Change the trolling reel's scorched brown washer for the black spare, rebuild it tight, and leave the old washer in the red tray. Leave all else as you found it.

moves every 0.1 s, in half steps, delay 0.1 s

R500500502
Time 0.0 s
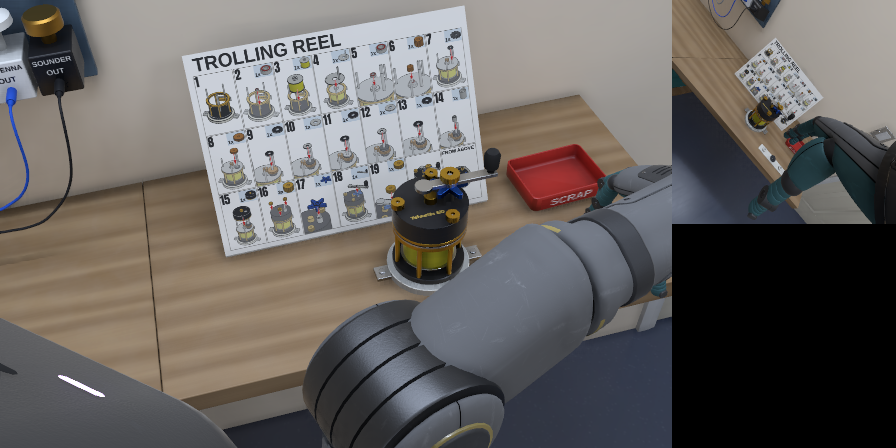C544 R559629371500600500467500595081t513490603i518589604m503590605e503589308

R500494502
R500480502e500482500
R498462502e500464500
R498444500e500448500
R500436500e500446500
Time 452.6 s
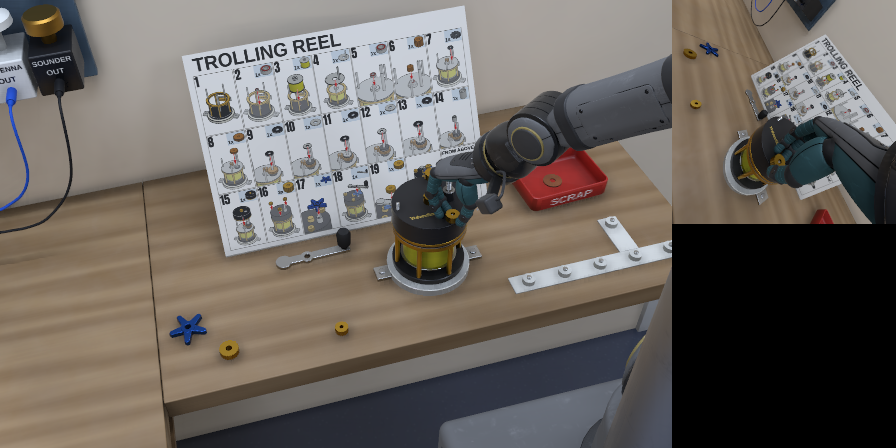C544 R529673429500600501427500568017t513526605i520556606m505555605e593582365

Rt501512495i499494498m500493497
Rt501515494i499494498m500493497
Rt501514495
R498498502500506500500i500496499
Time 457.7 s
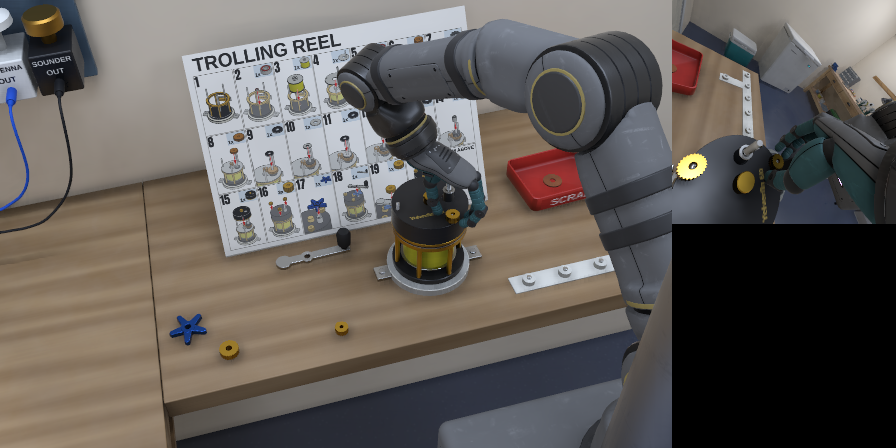C544 R528672430500600500588500452027t512520604i520559606m505559605e548594384

R502460500
R500438500e512482488
R498428498500496502500
R485438492500476500500i500501500
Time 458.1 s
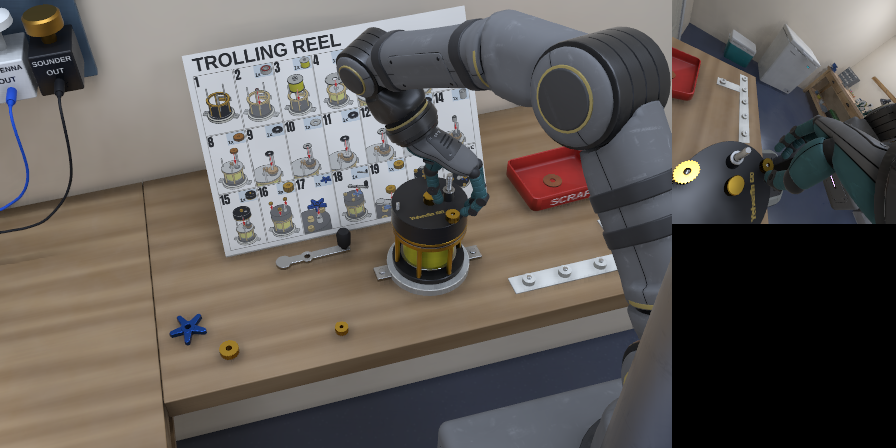C544 R528666430500600500588500452026t512520604i520558606m505559605e549592383

R471456484498452500500
R454478477498430500500
R445490472500416500500
R441496468500408500500
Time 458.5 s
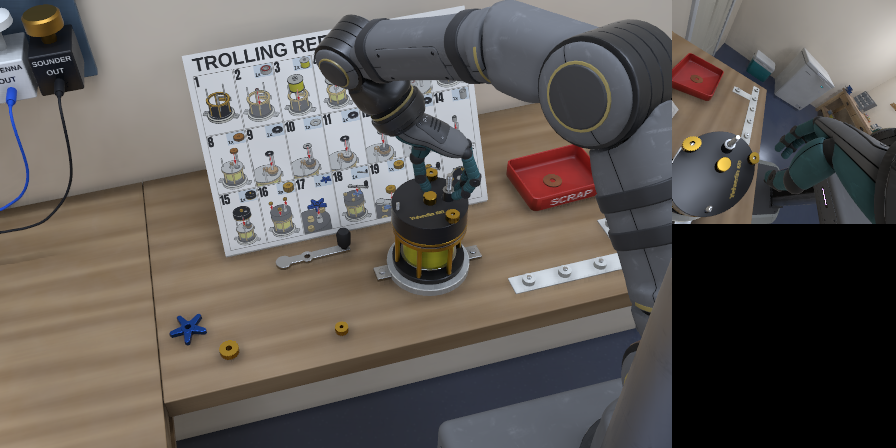C544 R522658426500600499599500484027t512520604i520559606m505559605e549587376

R441498468500406500500
R441500468500406500500
R441502468500406500500
R445508470500406502500
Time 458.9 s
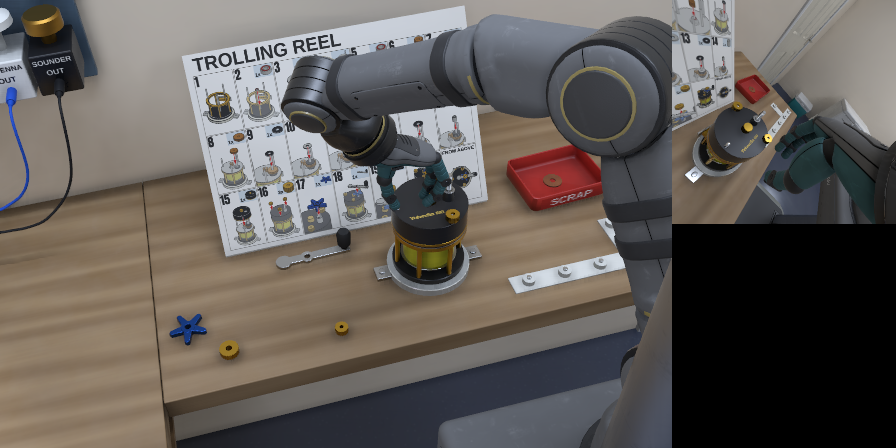C544 R511659421500600500592500539027t512520604i520559606m505559605e549582369

R451516473500406502500
R458528476500406502500
R463538479500406500500e524482472
R467548483500406500500
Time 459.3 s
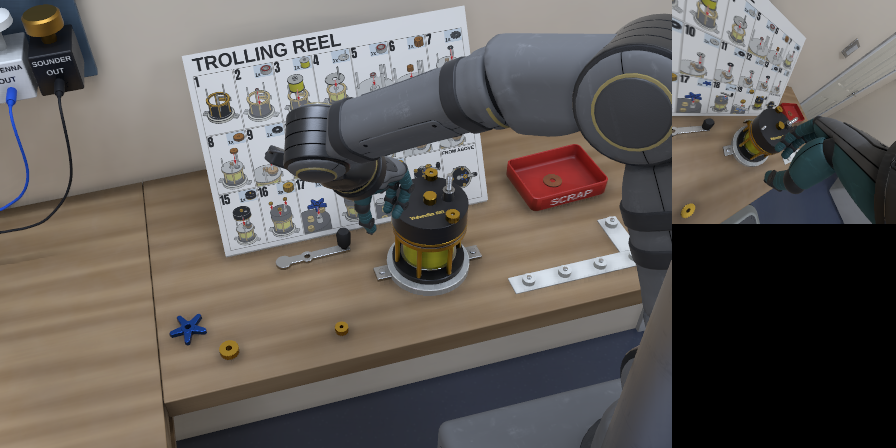C544 R504662417500600500563500577027t512520604i520559606m505559605e551579363

R474556486500406500500
R476560487500406502500
R478562487500406502500
R478562489500406502500
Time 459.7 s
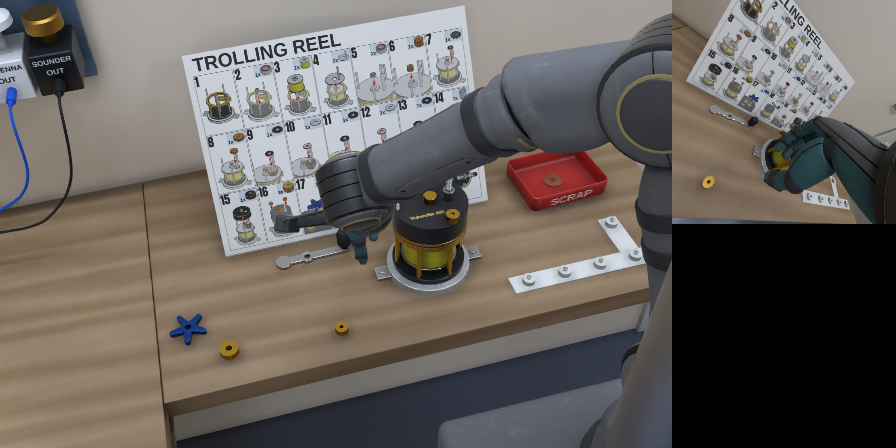C544 R498672414501600500506500600027t512520604i520559606m505559605e555577360

R478562489498406502500
R478564489498406502500
R478564487498406502500
R478564487498406500500e510528565
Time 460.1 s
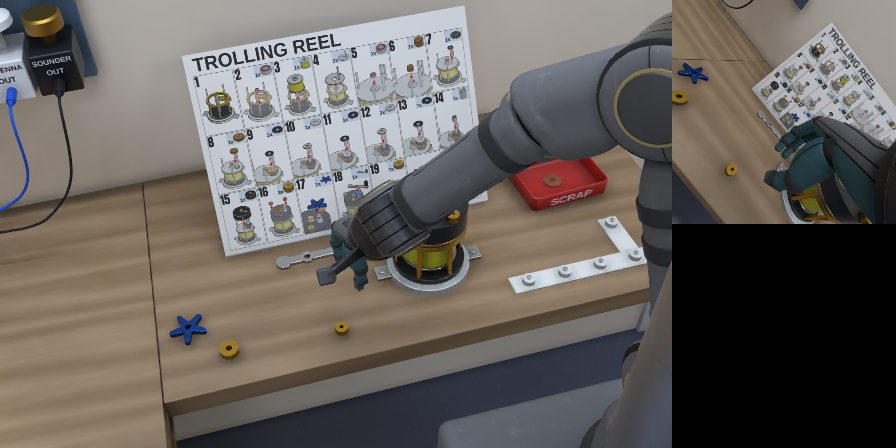C544 R494683412500600501453499588027t512520604i520559606m505559605e555578364

R480562487498410500500e525538585
R485550492498426500500e535542586
R487534496498446502500e533536570
R492516501500470502500e525524543
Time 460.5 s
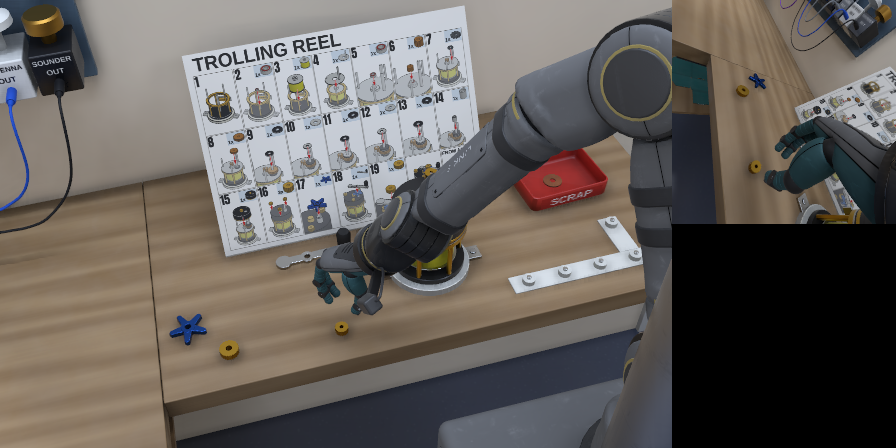C544 R491692410501600500418501558027t512520604i520559606m505559605e559584376

R496506503e513512522
Re507506507
hold
hold
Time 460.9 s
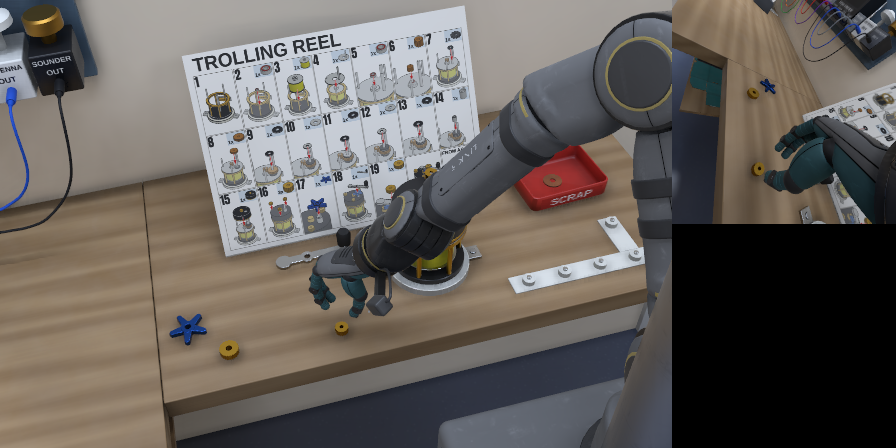C544 R491693410500600500415500553027t512520604i520559606m505559605e560586379

hold
hold
R502500500e514508514
Re528514524
Re540524534
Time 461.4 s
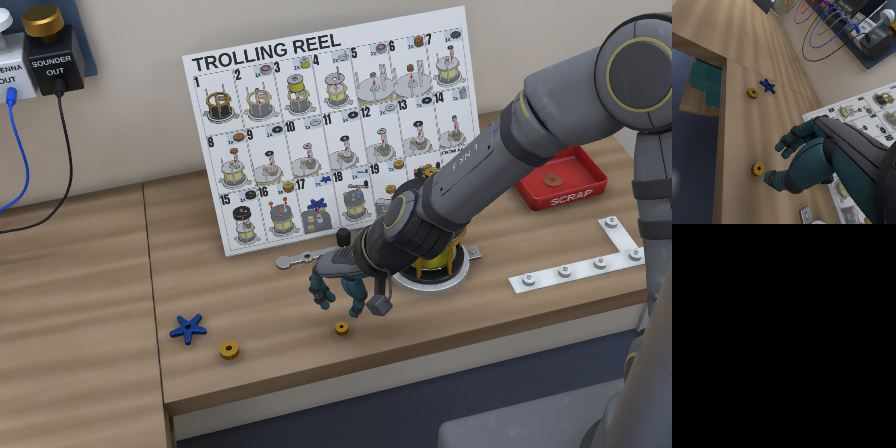C544 R491693410500600500415500553027t512520604i520559606m505559605e562587380

Re546532540
Re556542546
Re565556553
Re573572556
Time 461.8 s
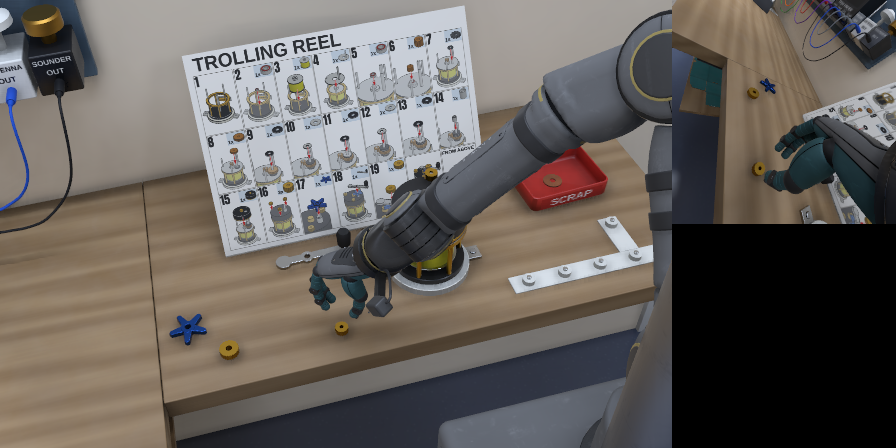C544 R491693410500600500415500553027t512520604i520559606m505559605e571593388

Re577590557
Re577606555
Re570616548
Re551596533
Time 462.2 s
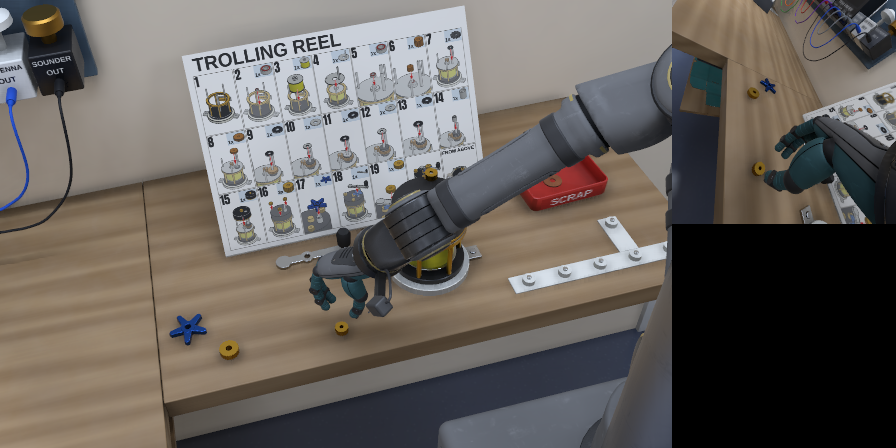C544 R491693410501600500415500553027t512520604i520559606m505559605e584609397

hold
hold
hold
hold
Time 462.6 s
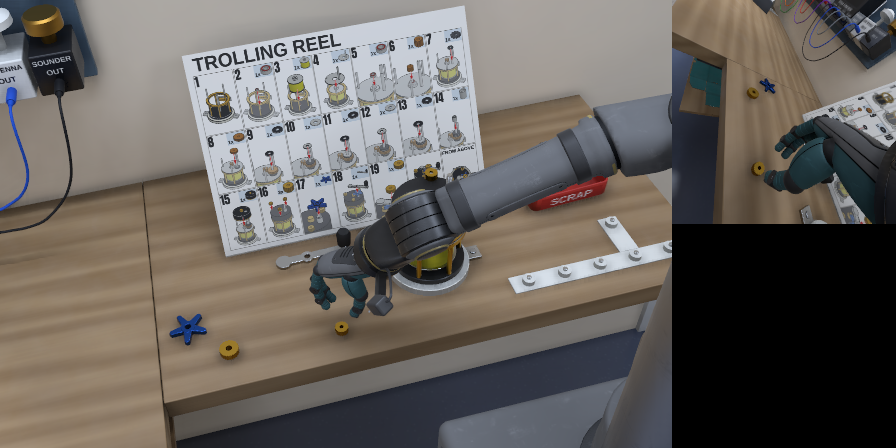C544 R491693410500600500415500553027t512520604i520559606m505559605e587616399

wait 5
R502500502
hold
hold
R500512500
R500528500
R500546498
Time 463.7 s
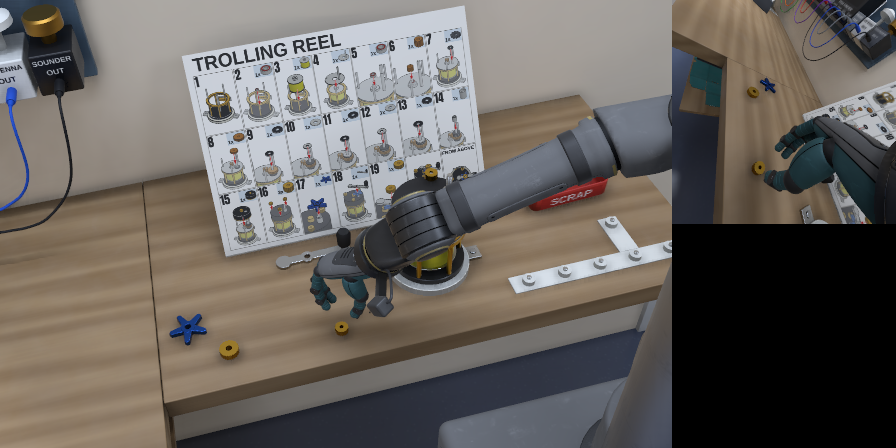C544 R491695410500600500415500553027t512520604i520559606m505559605e587617399

R500556498
R500550500
R500538500
R500520502
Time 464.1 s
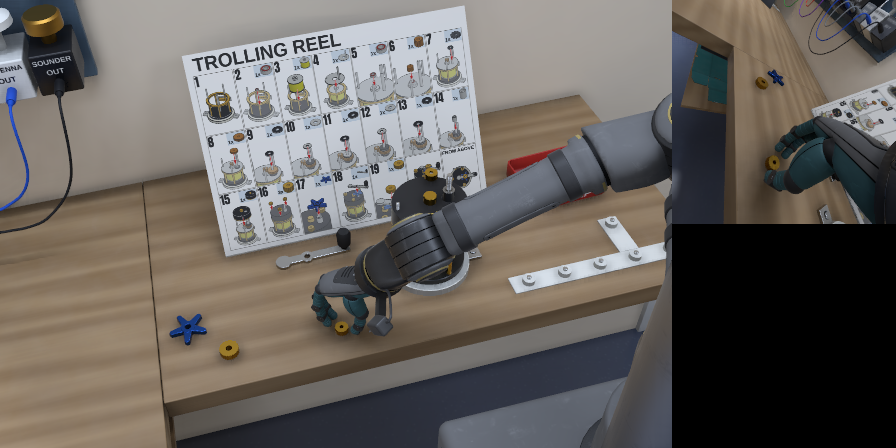C544 R491703410500600500415500553027t512520604i520559606m505559605e585622401

hold
hold
R502500500t500503500i500496500m500497500
Rt500508500i500494500m500492500
Rt500510500i500494500m500490500
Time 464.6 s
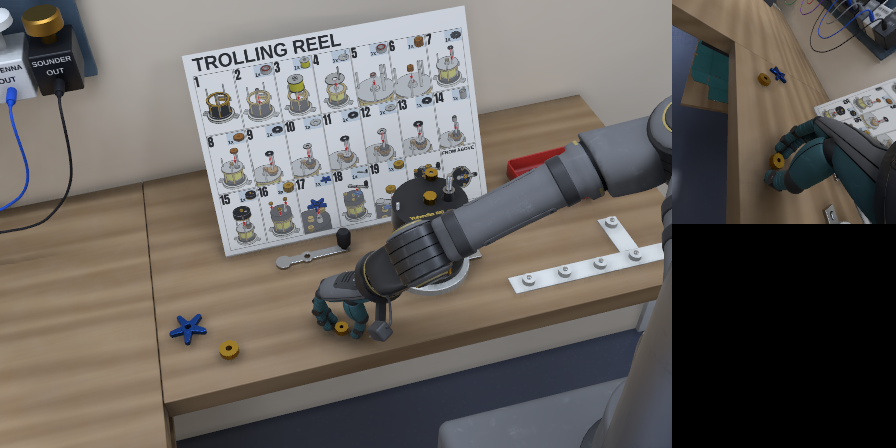C544 R491705410500600500415500553024t512521604i520558606m505557605e585624402

Rt500504500i500494500m500495500
Rt500504500i500494500m500496500
Rt500504499i500497499m500498499
Rt501509497i499497498m500496498
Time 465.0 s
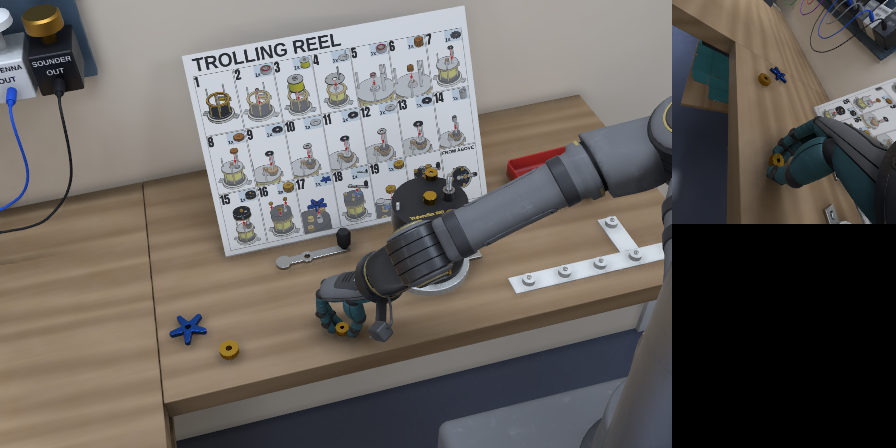C544 R491705410500600500415500553013t512526605i520552606m506551606e585624402

Rt501511496i499496498m500495497
hold
Rt501511497i499494499m499494498
Ri499493498
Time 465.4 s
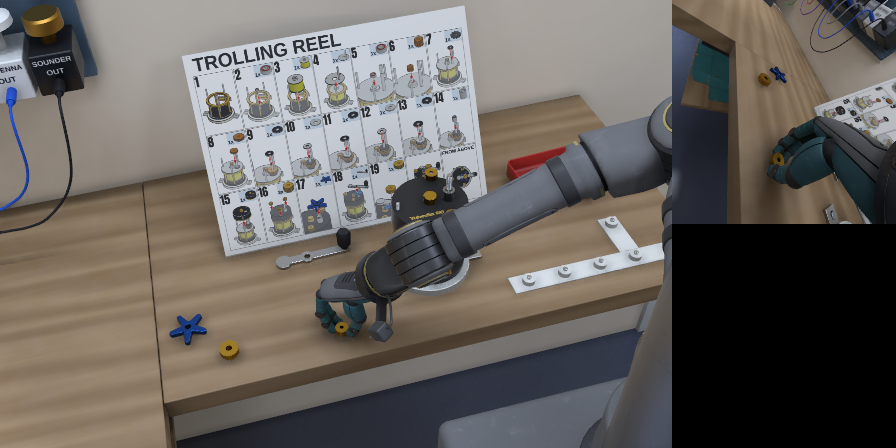C544 R491705410500600500415500553012t513528604i520552605m506550605e585624402

hold
hold
R500480502
R503460504500496500500t501512496
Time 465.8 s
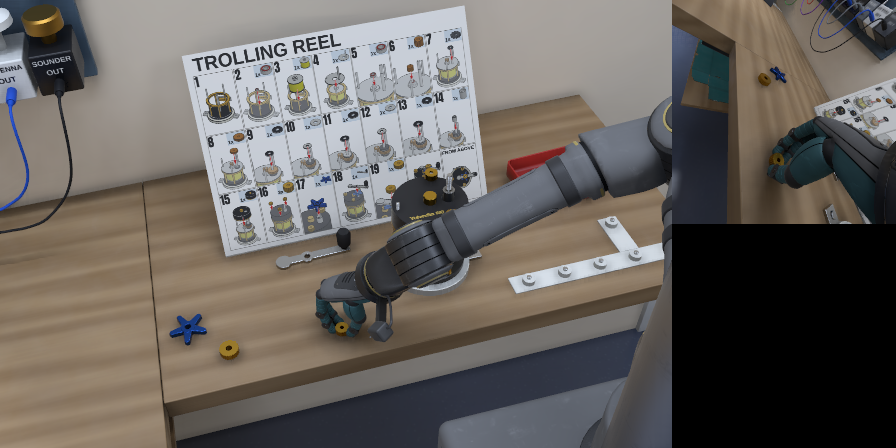C544 R491705410500600500415500553011t513527604i520552605m505550605e585624402

R507436509500480500500e519446479
R515422516498460500500e528434470
R518410524500444500500e540446468
R519402530500434502500t501513496i499493498m500494498
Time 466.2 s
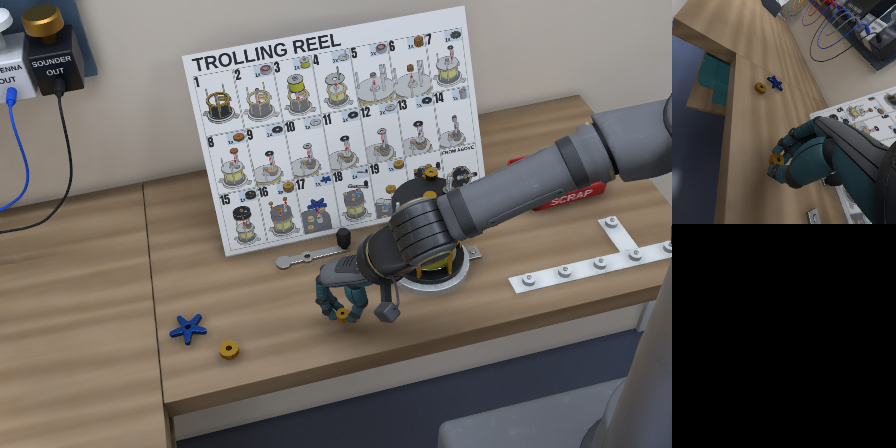C544 R492695411501600500409501541011t513528604i520552605m505550605e589614397

R519398532500430502500t501514495i499492497m500494497
R521396531498428502500t501515495m500493497
R523396529498426502500
R525398529498426500500m500494497
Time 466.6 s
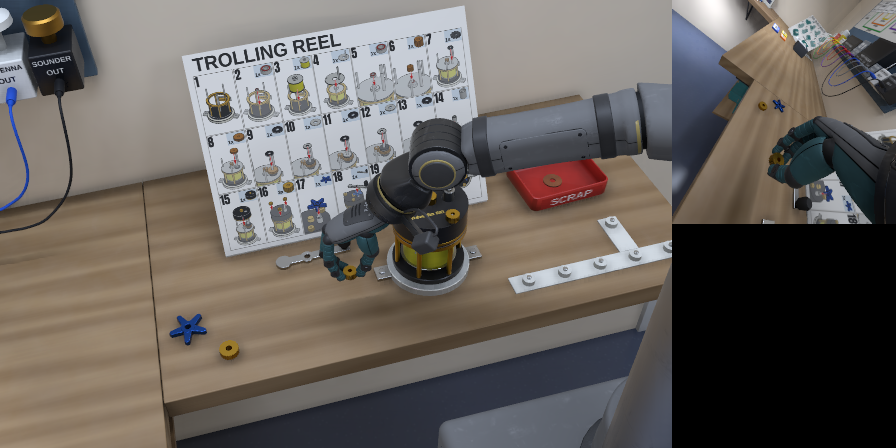C544 R495678417500600501400500503010t512528604i521552605m505549605e596620397

R527406534498426500500e475544522
R530418540498426500500
R540440553498426500500
R548462564500428498500
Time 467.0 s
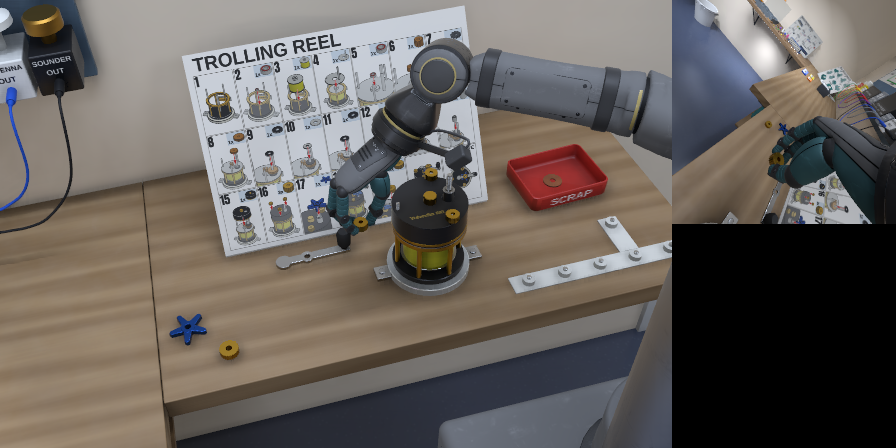C544 R500662422499600500408500461010t512528604i521552605m505549605e591626400

R555482573500428498500
R556500575500430498500
R545524556500434498500
R527546534500444498500
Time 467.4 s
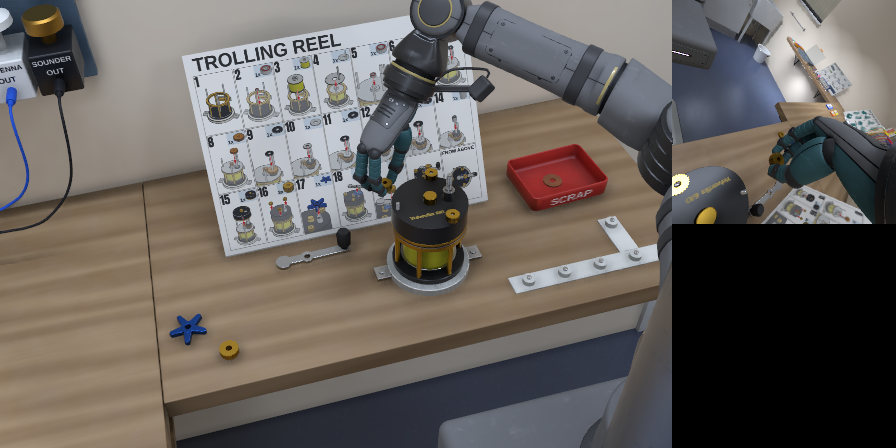C544 R509659434499600500431499427010t512528604i521552605m505549605e580628404

R512558514500462498500
R505558505e482528505
R502546502e496524503
R502532500t502514495i498491497e502520502
